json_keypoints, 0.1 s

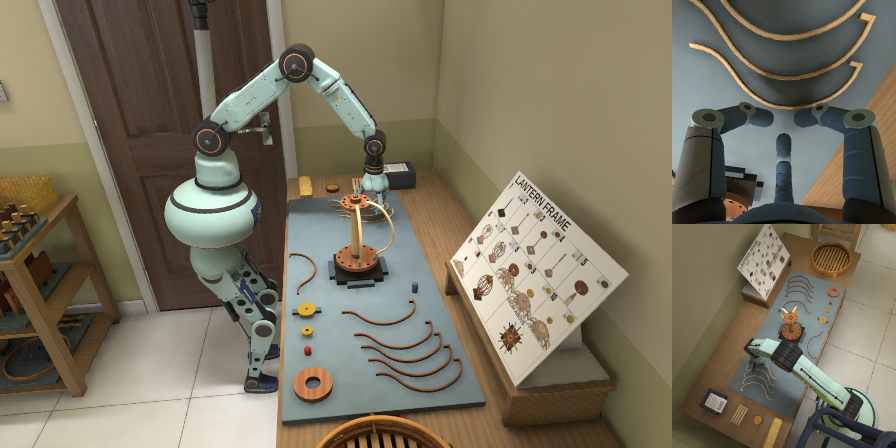R 513 -86 70, -1 1 -100, 95 -31 -2, 26, tips 0 -21 132, 18 11 133, -18 10 132. Base. Camera 311 -1452 851, 4 85 -52, 100 -7 -5
{"arm": {"points": [514.1, -87.4, 190.1, 490.7, -78.6, 70.5, 534.3, -92.7, 69.7], "thumb": [0.0, -21.3, 132.3], "index": [17.7, 10.5, 132.7], "middle": [-18.1, 10.3, 132.3]}, "base": [0.0, 0.0, 0.000]}

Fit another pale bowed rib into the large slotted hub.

{"arm": {"points": [514.7, -83.9, 181.8, 493.6, -76.1, 61.7, 536.5, -91.5, 61.8], "index": [17.8, 10.6, 132.6], "middle": [-18.1, 10.3, 132.2]}, "base": [0.0, -0.3, 0.000]}
